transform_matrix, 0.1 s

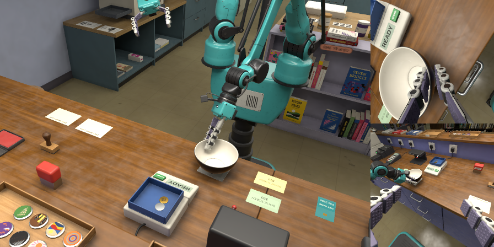R 402 -336 1240, 70 53 -47, 43 -85 -31, 116. L 602 9 954, 57 -12 -81, -67 -63 -38, 12. Camera 1421 287 1651, -74 -34 -58, -44 90 5
right matrix: 0.568 0.433 0.700 0.402 -0.014 -0.845 0.534 -0.336 0.823 -0.313 -0.474 1.240; gripper: 0.116
left matrix: 0.471 -0.675 0.568 0.602 -0.764 -0.634 -0.119 0.009 0.440 -0.378 -0.814 0.954; gripper: 0.012

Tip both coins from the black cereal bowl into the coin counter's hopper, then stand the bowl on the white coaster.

right matrix: 0.567 0.434 0.700 0.402 -0.013 -0.845 0.534 -0.336 0.823 -0.312 -0.474 1.240
left matrix: 0.471 -0.674 0.569 0.602 -0.764 -0.634 -0.118 0.009 0.441 -0.379 -0.814 0.953; gripper: 0.038
